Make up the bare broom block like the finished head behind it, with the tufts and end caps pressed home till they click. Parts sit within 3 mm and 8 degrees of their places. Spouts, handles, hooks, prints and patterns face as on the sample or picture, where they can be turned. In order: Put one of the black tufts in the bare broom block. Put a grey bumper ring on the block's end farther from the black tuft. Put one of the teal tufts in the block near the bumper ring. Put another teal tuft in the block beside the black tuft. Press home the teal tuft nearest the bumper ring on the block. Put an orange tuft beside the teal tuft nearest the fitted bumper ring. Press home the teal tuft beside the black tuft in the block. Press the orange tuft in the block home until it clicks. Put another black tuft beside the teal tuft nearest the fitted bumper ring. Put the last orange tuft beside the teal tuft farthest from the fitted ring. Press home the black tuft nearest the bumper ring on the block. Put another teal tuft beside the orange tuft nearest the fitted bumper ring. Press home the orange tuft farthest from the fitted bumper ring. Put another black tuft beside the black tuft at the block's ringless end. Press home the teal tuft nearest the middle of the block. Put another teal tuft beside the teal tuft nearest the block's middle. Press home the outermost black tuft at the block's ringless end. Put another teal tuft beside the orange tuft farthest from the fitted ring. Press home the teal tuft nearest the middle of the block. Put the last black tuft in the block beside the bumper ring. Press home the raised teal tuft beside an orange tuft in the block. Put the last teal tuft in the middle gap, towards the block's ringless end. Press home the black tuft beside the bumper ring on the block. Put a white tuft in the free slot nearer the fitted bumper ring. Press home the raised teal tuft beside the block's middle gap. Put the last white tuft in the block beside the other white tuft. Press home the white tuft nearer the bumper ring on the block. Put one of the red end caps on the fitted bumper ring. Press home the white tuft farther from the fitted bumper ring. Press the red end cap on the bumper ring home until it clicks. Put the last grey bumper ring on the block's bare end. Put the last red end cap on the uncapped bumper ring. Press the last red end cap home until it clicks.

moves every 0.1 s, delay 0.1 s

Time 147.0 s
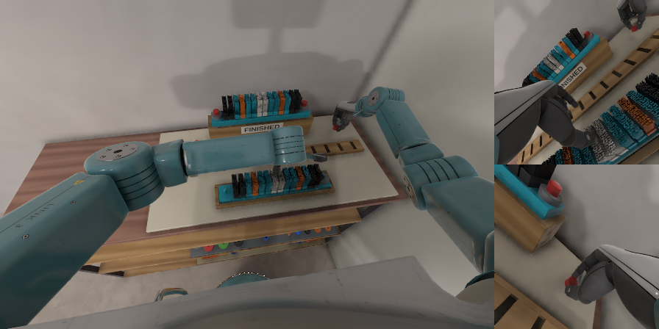C555 R591632391500600500484500599008t515531624i516563625m507544565e594580296 L521618336500600499516499401039t515490624i515416625m506456574e454567292

Lt499501500
hold
R500499500 L499499500
R500489500 L496492501
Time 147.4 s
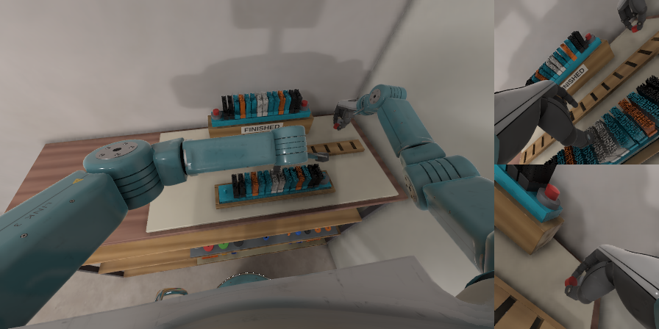C555 R591631391500600500484500599008t515531624i516563625m507545563e594580296 L521617336500600500516500401039t515491625i515416625m506456574e454566292

R499478498 L491485502t500498500i500503500
R493473484 L482485504t500493500i500509500
R485476467 L472488506t500489500i500512500
R480485454 L463492507t500490500i500510500
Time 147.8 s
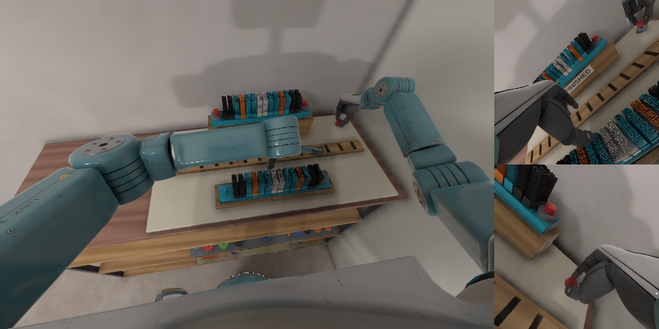C555 R589622387500600500484500599008t515531624i516563625m507545563e597580293 L515612337500600500516500401033t515487625i515422625m506456574e449565293

R478494449 L458495508t500492500i500505500e461496500
R477500447 L456498509t500497500i500503500e460495498
R476501447 L456500509t500501500i500501500e461496496
R476501446e515507463 L457500509t500497499i500506499
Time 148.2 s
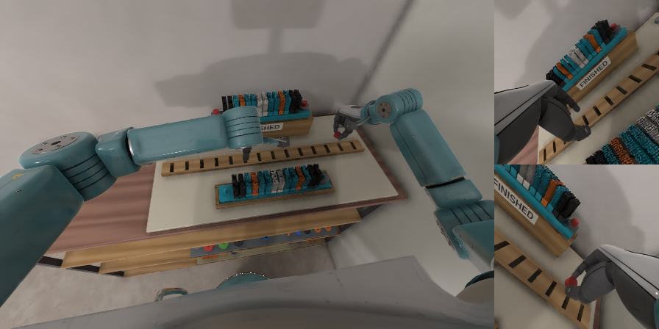C555 R580619365500600501484499599008t515531624i516563625m507545563e606588277 L498610341500600500516500401020t515478625i515429625m507456574e433563294

R477501446 L457500509t500498500i500501500
R477501447 L457500509t500496499i500503499
R477503450 L456501509t500499500i500498500
R482505460 L457501509t500501500
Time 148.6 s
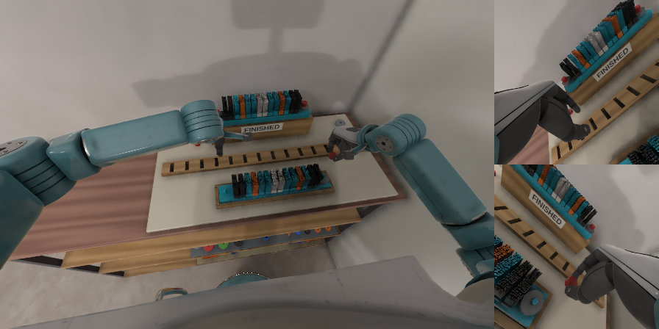C555 R570620343500600501484499599008t515531624i516563625m507545563e612591261 L479610344500600500516500401016t515476624i515432625m507456574e417562290

R488507472 L459502509
R494507486 L463503508t500501500e475495488
R498506496 L467504507e479495489
R499504500 L476505505e486498492
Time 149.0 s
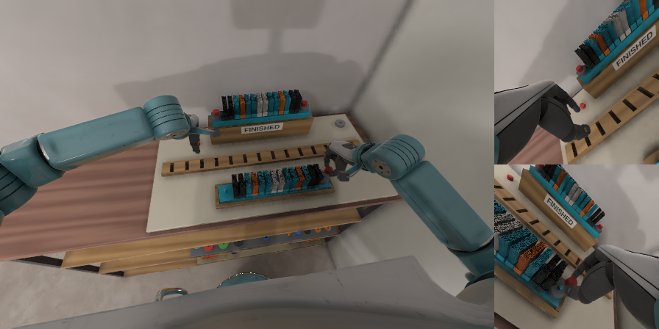C555 R566622333500600501484499599008t515531624i516563625m507545563e612592252 L462611348500600500516500401018t515477624i515430625m507456574e405561284

L486507503
R500501500 L494505501
hold
Rt502509498i500492498
